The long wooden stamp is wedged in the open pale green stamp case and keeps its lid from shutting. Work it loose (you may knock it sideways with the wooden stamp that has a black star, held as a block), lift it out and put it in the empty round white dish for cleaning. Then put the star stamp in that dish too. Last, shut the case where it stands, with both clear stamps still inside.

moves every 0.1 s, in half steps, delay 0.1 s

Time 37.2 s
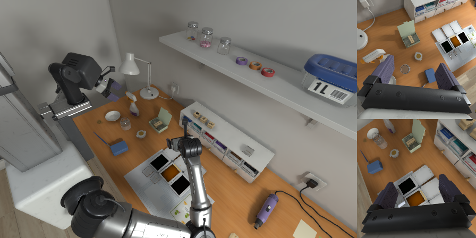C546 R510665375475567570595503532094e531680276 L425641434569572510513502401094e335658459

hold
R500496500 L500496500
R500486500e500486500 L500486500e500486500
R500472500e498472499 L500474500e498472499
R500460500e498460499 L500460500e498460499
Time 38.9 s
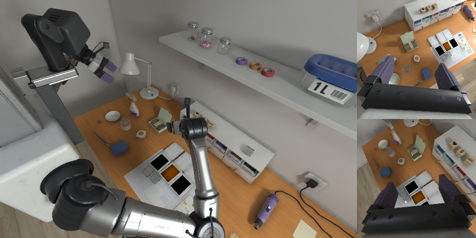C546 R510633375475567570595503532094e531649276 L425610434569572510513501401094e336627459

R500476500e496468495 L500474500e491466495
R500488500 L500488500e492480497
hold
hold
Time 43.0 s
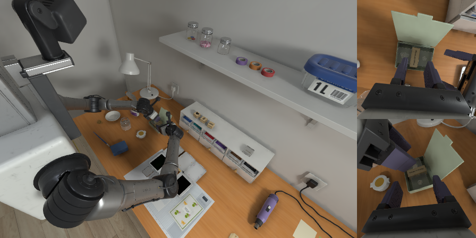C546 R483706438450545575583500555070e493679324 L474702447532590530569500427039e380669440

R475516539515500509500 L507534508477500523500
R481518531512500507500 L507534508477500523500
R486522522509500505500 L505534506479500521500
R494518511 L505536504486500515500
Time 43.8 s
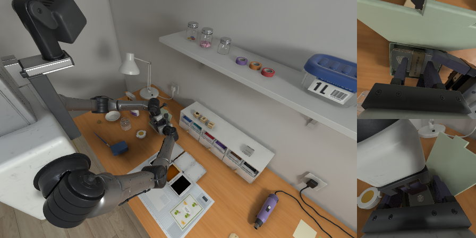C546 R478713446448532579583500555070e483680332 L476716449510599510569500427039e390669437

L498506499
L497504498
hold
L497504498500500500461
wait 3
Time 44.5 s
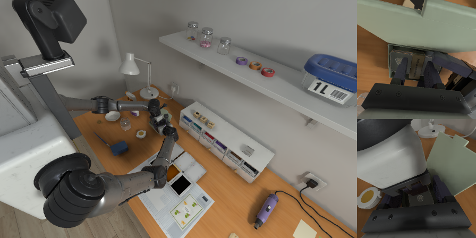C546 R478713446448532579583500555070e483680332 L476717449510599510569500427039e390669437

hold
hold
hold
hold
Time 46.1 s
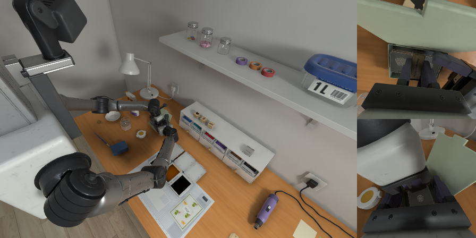C546 R478713446447529580583500555070e482681332 L476717450510599510569500427025e390669437

L500494500
R495544484 L502488501
L503486502
L505482504
L505480504
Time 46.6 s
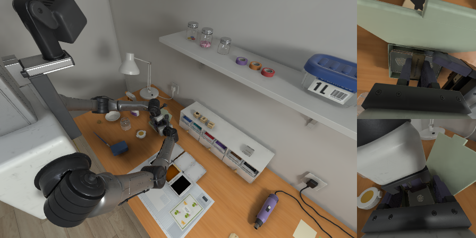C546 R478713446447528580583500555070e482681332 L476717450510599509569500427025e390669437

L505478504
hold
hold
hold
L505478504
hold
hold
L505476504
hold
hold
L505476504501500498500
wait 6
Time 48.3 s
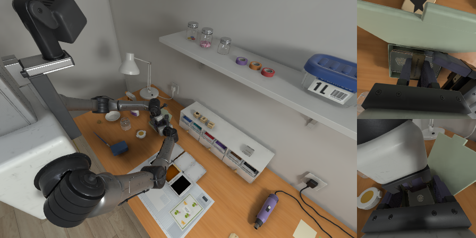C546 R478713446447528580584500555070e482681332 L476717450509599509568500427025e390669437

L505476504
hold
hold
hold
hold
hold
L505476504
hold
L505474504
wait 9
L506474502
hold
hold
hold
hold
hold
hold
L503474502
hold
hold
hold
hold
hold
hold
hold
R494544485
hold
L503474502
hold
hold
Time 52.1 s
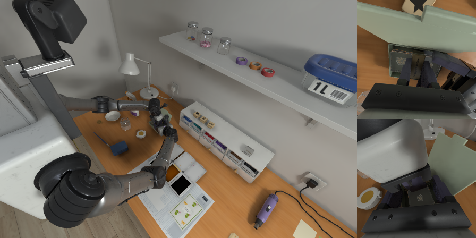C546 R478713446447528580584500555069e482681332 L476716449509599509569500427025e390669438

hold
hold
hold
L504474501
hold
hold
hold
hold
hold
hold
hold
hold
hold
hold
hold
hold
hold
hold
L503476500
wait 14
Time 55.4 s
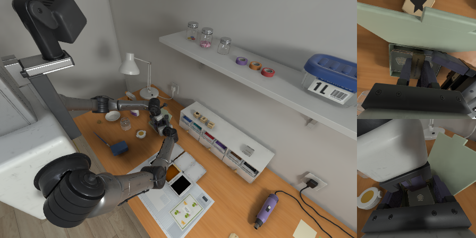C546 R478713446447528580584500555069e482681332 L476716449509599509569500427025e390669438

hold
hold
L501478498
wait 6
L500480500
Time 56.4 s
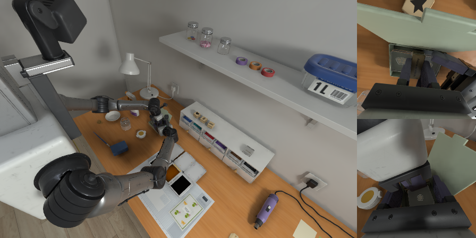C546 R478713446447528580583500555069e482681332 L476715449510599509568500427025e390669438

hold
hold
hold
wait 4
L500480500
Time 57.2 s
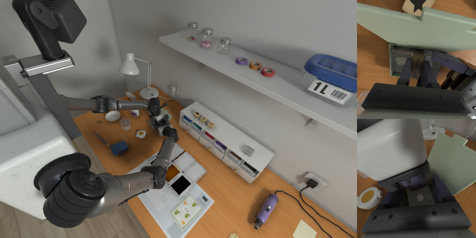C546 R478713446447528580583500555069e482681332 L476715449510599509568500427025e390669438

hold
hold
hold
hold
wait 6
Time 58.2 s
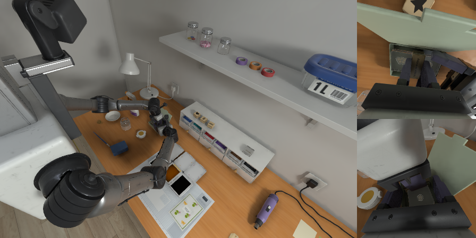C546 R478713446447528580584500555069e482681332 L476715449510599509569500427025e390669438

L498482499
hold
hold
hold
hold
hold
hold
hold
hold
hold
L500482497
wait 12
L497484498
hold
hold
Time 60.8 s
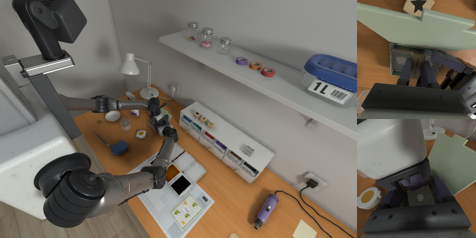C546 R478713446447528580584500555069e482681332 L476715449510599510569500427025e390669438

hold
hold
hold
hold
L497486498
hold
hold
hold
hold
hold
L495488496
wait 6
L495490496
hold
hold
hold
L495492496
hold
hold
hold
hold
R497544485
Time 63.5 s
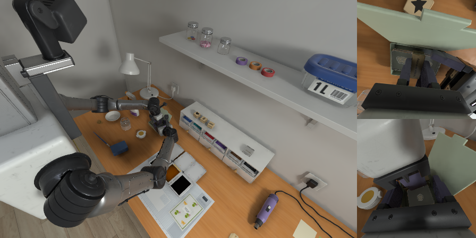C546 R478713446447528580583500555069e482681332 L476714449510599510569500427025e389669438

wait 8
L494492495
hold
hold
hold
hold
hold
L496492495
hold
hold
hold
hold
hold
hold
L496492495
hold
hold
hold
hold
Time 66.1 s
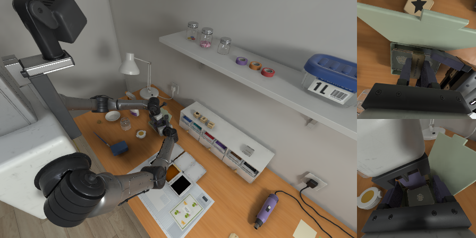C546 R478713446447528580583500555069e482681332 L476714449510599510569500427025e389668438

R497546485 L496492495
hold
hold
L495492496
hold
hold
hold
L496490495
hold
hold
hold
hold
hold
L495492496
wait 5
L495492496
hold
hold
hold
L495492496
hold
hold
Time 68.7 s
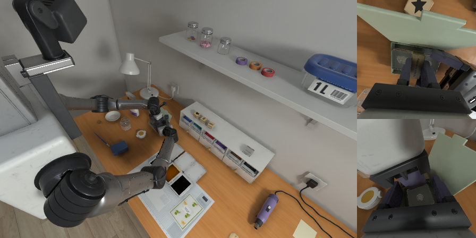C546 R478713446447528580583500555069e482681332 L476713449510599510569500427025e389668438

L497492498
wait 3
L495492496
hold
hold
L498492496
hold
L496490495
hold
hold
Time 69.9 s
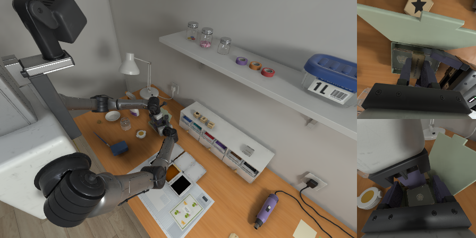C546 R478713446447528580583500555069e482681332 L476713449510599510569500427025e389668439

hold
hold
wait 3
L495492496
L495490496
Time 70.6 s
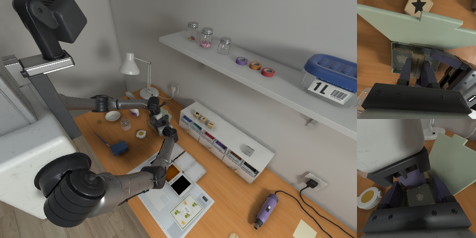C546 R478713446447528580583500555069e482681332 L476712449510599510569500427025e389668439

hold
hold
hold
hold
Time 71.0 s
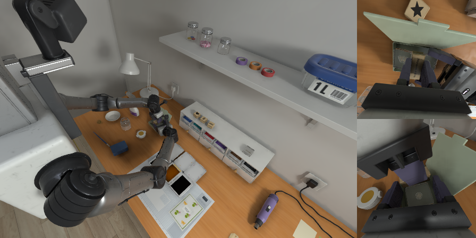C546 R478713446447528580583500555069e482681332 L476709450511599510568499427025e389667439

hold
L492516494
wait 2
L492510494
L494504495
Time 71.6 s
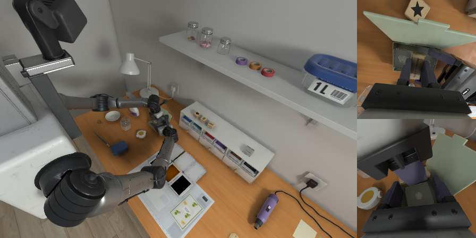C546 R478713446447528580583500555069e482681332 L476709450511599510568500427025e389667439

L494498495
L494494495
L495492494
L498490493
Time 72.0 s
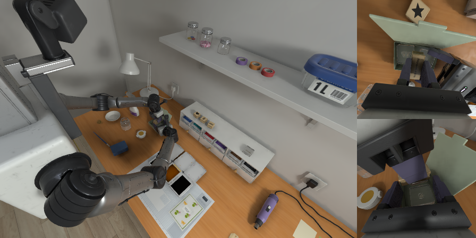C546 R478713446447528580583500555069e482681332 L476707450510599510569500427025e390666440

R497544485 L496484495
R497540485 L494476495
R497530490 L485456496
R499518494 L476440494500500500500
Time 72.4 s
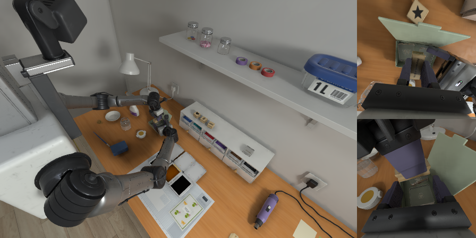C546 R478713446447529580583500555069e482681332 L476702450510599510569500427025e389664442

R500506497 L453440486505498494500
R500496500495502496500 L427450479513496487500
R502480497 L408466472518494483500
R510466490497504498500 L404476471520494480500
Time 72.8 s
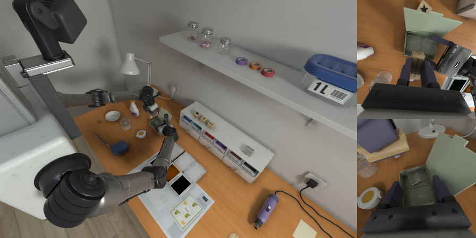C546 R478712446448532579584500555070e484681331 L464689447517597517570500429025e374663446

R524464476492512497500 L403480476520494480500
R531470460487522497500 L399484480519494482500
R531474450484528498500e544508430 L396490488515492484500
R527474445484530498500e534510430 L391494497509488485500
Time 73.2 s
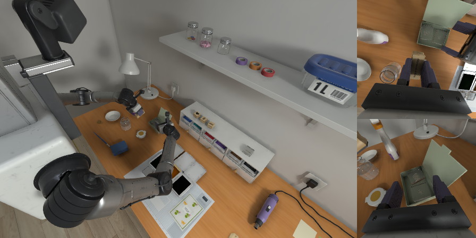C546 R483704440459539582590502544070e493681319 L442685442530590532573500432025e348661447

R519474439486530499500 L393500508498486486500
R513472434483530499500 L394506519489484489500
R507472429483530499500 L397512529486484492500
R503472427484532498500 L399514539486484492500
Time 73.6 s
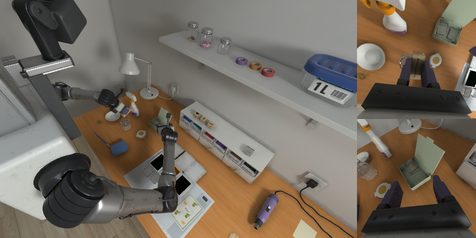C546 R487698426478550584597505522070e495685304 L419685445535588533580491441025e319645445

R502474426484532498500 L409520543482490494500
R501474427481532498500 L418528548478496496500
R502472428481532498500 L433536554472504496500
R504472430482532497500 L444544556468510498500
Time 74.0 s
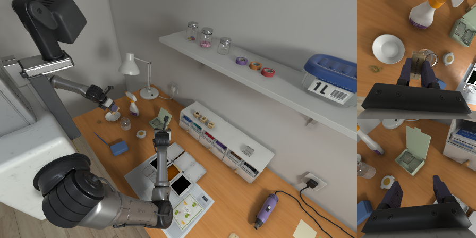C546 R487692409499560580600504498070e490690294 L400690455536591522583479448025e306618443

R502478431484530498500 L461552548468512498500
R500478437484528498500e540480478 L476560534468512498500
R498484450486522499500e599442483 L491554518476510499500
R505488464490514500500e603430491 L504538508486508499500
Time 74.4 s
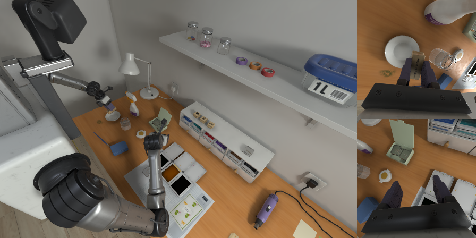C546 R486686395517568571597501476070e498686289 L391702464538592497578466448025e306622443

R505496481494508501500e561454496 L503524502493504500500
L497514500494502501500
hold
hold
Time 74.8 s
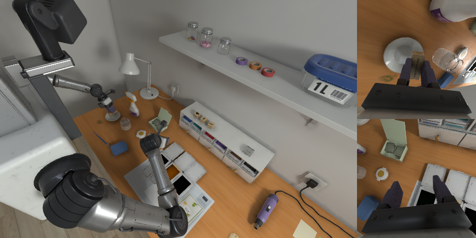C546 R487685391521570568596500471070e505680288 L392706465538592490576463447025e307626443

R503500500
hold
L500502500
L500512500
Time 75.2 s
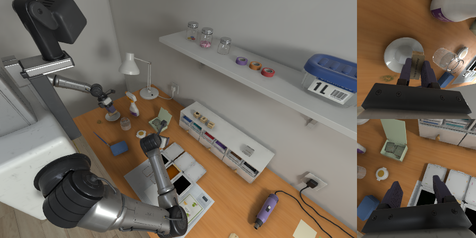C546 R487685391520570568596500471070e505680288 L392706465538592490576463447025e307626443

L500524497
L500532497501500498500
L500534497
L500526497
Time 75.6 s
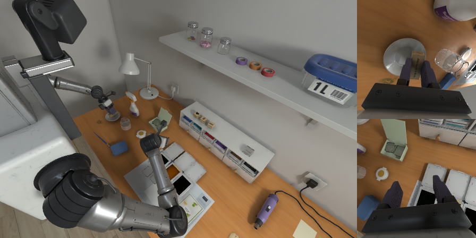C546 R487685391520570568596500471070e505680288 L392712464539592490576462447025e308630442

L500516500
L499512502
L500510500500500500515
L501506498500500500513
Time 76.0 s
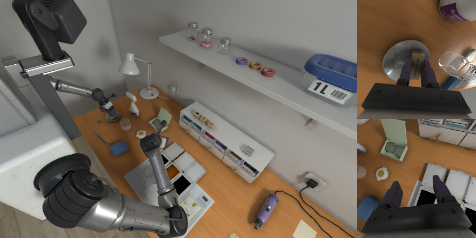C546 R487685391520570568596500471070e505680288 L392715464539592491576462447025e308633442

hold
hold
hold
hold
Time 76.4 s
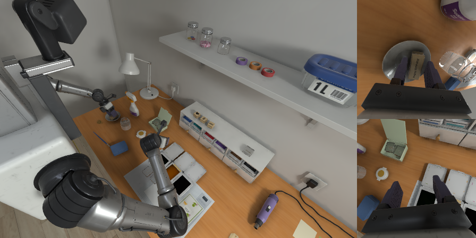C546 R487685391520570568596500471070e505680288 L392716464539592491576462447038e308633442

hold
hold
L500484500
L498468499502500501511
L496452502506496505500
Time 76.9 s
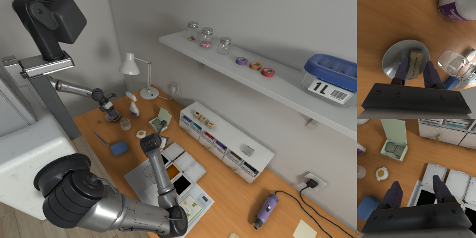C546 R487685391520570568596500471070e505680288 L392712464539592491576463447038e308630442

L494444501512494507500
L493438500519492512500
L494438495523488516500
L500442490526488515500
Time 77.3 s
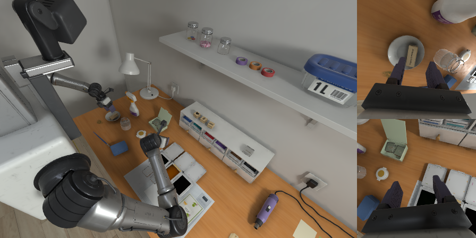C546 R487685391520570568596500471070e505680288 L391699464531595506582477448049e306619443

L508448483526488515500
L517458478522488514500
L521468476520490513500
L520480477515492509500
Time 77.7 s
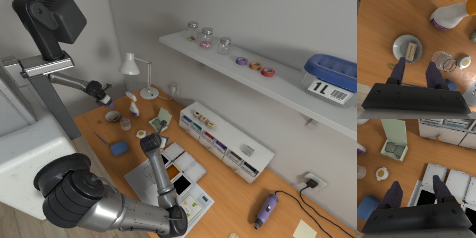C546 R487685391520570568596500471070e505680288 L394690459519595525588495453049e307621444

L516488482511494506500
L510494490506498505500
hold
L500500500500500500500
